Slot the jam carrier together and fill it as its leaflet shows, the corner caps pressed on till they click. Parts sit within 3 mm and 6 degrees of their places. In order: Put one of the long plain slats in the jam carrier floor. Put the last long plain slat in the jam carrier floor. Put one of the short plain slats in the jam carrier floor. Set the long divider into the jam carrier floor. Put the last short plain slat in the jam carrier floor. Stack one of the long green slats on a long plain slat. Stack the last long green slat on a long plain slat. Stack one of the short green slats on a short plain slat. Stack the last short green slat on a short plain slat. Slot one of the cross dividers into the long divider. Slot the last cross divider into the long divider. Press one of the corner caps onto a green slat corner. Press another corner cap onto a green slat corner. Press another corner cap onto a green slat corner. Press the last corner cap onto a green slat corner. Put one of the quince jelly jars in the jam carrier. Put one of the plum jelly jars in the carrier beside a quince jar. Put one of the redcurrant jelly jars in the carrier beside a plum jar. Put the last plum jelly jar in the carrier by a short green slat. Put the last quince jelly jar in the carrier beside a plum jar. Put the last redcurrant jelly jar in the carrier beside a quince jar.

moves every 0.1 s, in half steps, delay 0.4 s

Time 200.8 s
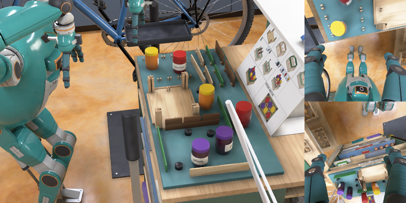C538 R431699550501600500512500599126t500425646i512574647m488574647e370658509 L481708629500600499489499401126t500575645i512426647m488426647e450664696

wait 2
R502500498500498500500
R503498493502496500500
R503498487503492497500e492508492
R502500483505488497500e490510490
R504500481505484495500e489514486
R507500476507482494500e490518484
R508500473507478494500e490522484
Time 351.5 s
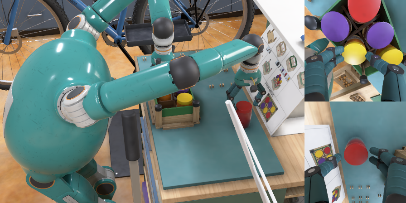C538 R575739549500600500401500487059t500462645i512538647m488538647e518673501 L505736574500600501587501450045t500531645i512469646m488468646e493659645

Rt500499500i500499500m500499500
Rt500511498i500492498m500492498 L500504500t500478493i500519495m500519495
Rt500522494i500483496m500483496 L500502500t500492499i500507499m500507499
R500498500t500531489i500476493m500476493 L500500500t500501500i500499500m500499500e496494499
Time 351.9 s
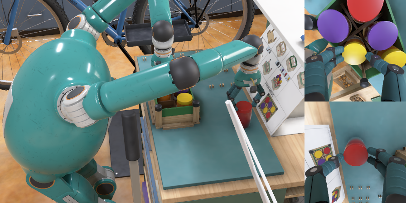C538 R575739549500600500401500487049t500466645i512533647m488533647e518673501 L505738574500600500587500450045t500531645i512469646m488468646e493659645

R490486501500504500500 Lt500502500i500498500m500498500
R475470503500508500500t500530489i500475493m500475493 L500496500t500503500i500497500m500497500
R453442508500514500500 L500480502
R430418511500522500500 L501462506i500498500m500498500
R408404512500526500500i500476493 L503434525t500502500m500499500
R393406514500530502500e443428470 L504414549t500502500
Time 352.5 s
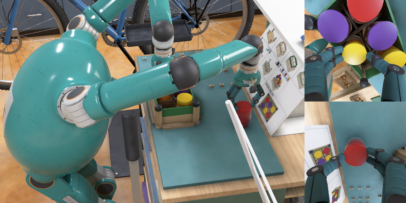C538 R573738549500600500401500489045t500469645i512531646m488532646e517670499 L505737574500600501587501450050t500533645i512466646m488466646e492658644

R385422515500530502500e445438471 L507424586
R381442517500530502500e465470463 L511450614
R383468517500530502500e481494461 L513478631500500500500
R385486515500532502500e494506469 L514494637
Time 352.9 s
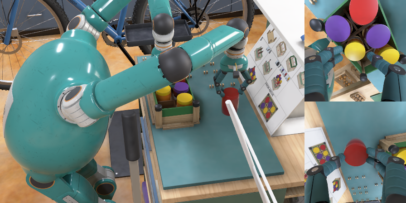C538 R557720551501600501400501506045t500469645i512531646m488531646e507656493 L506727578500600500587500450053t500535645i512465646m488464646e487655651

R389496516500530502500e497506477 L514500641
R397500515500528502500e500506486 L512502639
R416504513502524502500e499502494 L511502629
R438510508502520502500e500502498 L510500610
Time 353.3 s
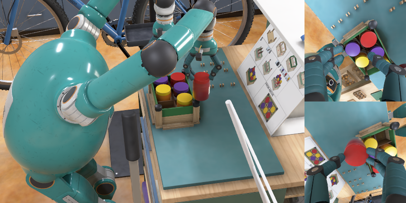C538 R531710555501600500404501529045t500469645i512531646m488531646e502652485 L508717603500600500587499450055t500536645i512464646m488464646e474659673

R463514503500512502500e508508501 L508500578
R486518502e514514504 L506502547
R496512501 L505500523
R498504500502500502500
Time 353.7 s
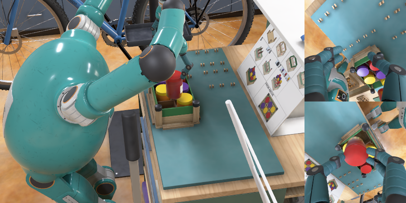C538 R511711557501600501412501547045t500469645i512531646m488531646e501653483 L510717632500600499587499450055t500536645i512464646m488464646e459668689

hold
R500498500 L498500498500500500500
hold
R500504502
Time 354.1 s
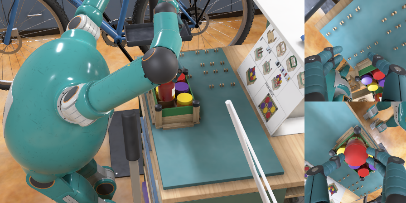C538 R508714558500600500414500550045t500469645i512531646m488531646e503655483 L512718642500600500587500450055t500536645i512464646m488464646e457669691

R500512502
R500520500
R500524500
R498524500
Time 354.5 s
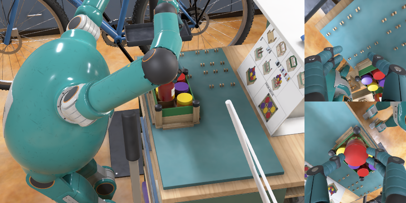C538 R508714558500600501414499550045t500469645i512531646m488531646e503655483 L511718641500600500587500450055t500536645i512464646m488464646e457669691

R498520500
R500520500
R500520500
R500520500
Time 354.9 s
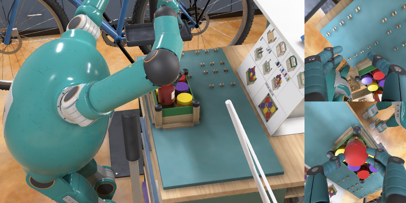C538 R507719558500600501414499550045t500469645i512531646m488531646e504656483 L511718641500600500587500450055t500536645i512464646m488464646e457669691

R500518500
hold
hold
R500498500
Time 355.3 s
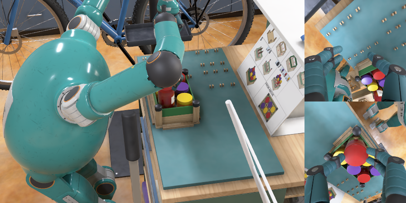C538 R507723558500600501414499550045t500469645i512531646m488531646e505658483 L511718641500600500587500450055t500536645i512464646m488464646e457669691

hold
R500500500
R500510500
R500522500
R500530500
R500534500
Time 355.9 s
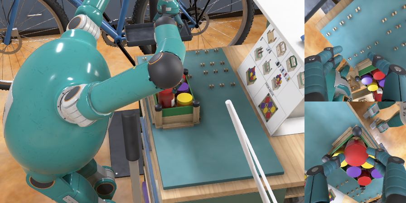C538 R507726558500600501414500550045t500469645i512531646m488531646e506659483 L511718641500600500587500450055t500536645i512464646m488464646e457669691

R500534500
R500530500
R500522500e503502504
R498516500
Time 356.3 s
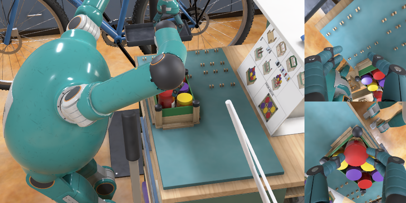C538 R508731558500600501414500550045t500469645i512531646m488531646e508661484 L511718641500600500587500450055t500536645i512464646m488464646e457669691

hold
R500502500
hold
hold
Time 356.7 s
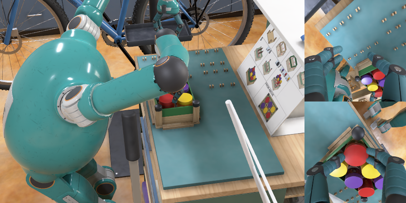C538 R508737558500600501414500550045t500469645i512531646m488531646e509662485 L511717641500600500587500450055t500536645i512464646m488464646e457669691

R500502498t500523493i500482496m500481496
R500500498t500508498i500494499m500494499
Rt500499500i500501500m500501500
R500496500t500498500i500502500m500502500
R500482498t500497500i500503500m500503500
R503464494t500497500
R511436479
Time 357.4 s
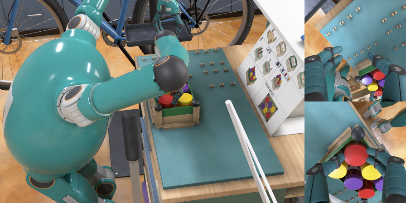C538 R508738558500600501414500550047t500468645i512532647m488533647e509662485 L511718641500600500587500450055t500536645i512464646m488464646e457669691

R524414457t500498500
R536424424t500498500i500501500
R548450399498500500500
R555476388e455522415
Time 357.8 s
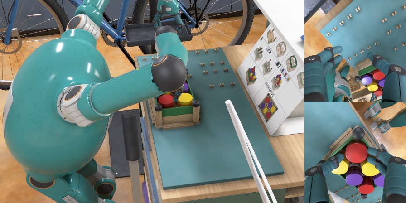C538 R509730556500600501414500550053t500465645i512535647m488535647e507660482 L511718642500600500587500450055t500536645i512464646m488464646e457669691

R555492386
R553498390
R548500399
R534502426
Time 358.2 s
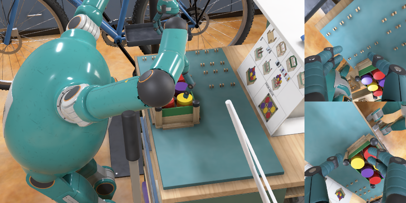C538 R518718536500600501414499550055t500463645i512535646m488535646e498663464 L511718641500600500587500450055t500536645i512464646m488464646e457669691

R522502454
R511500481
hold
hold
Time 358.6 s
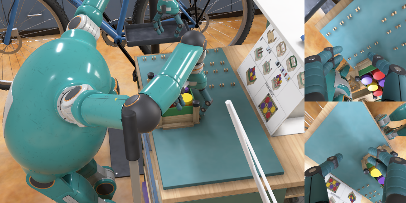C538 R528717515500600501414499550055t500463645i512536646m488535646e490670451 L511718641500600500587500450055t500536645i512464646m488464646e457669691

hold
hold
hold
hold
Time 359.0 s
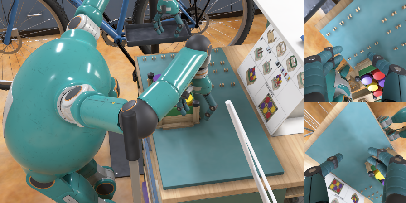C538 R529717512500600501414500550055t500463645i512536646m488535646e489670450 L511718641500600500587500450055t500536645i512464646m488464646e457669691

hold
hold
hold
hold
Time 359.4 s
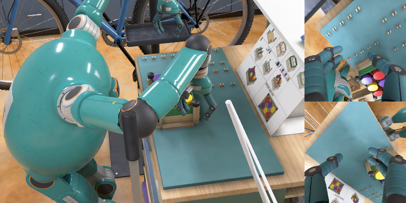C538 R529717512500600500414500550055t500463645i512536646m488535646e489670450 L511718641500600500587500450055t500536645i512464646m488464646e457669691

hold
hold
hold
hold
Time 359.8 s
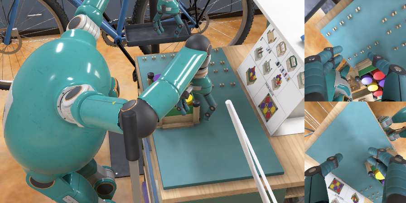C538 R529717512500600500414500550055t500463645i512536646m488535646e489670450 L511718641500600500587500450055t500536645i512464646m488464646e457669691

done
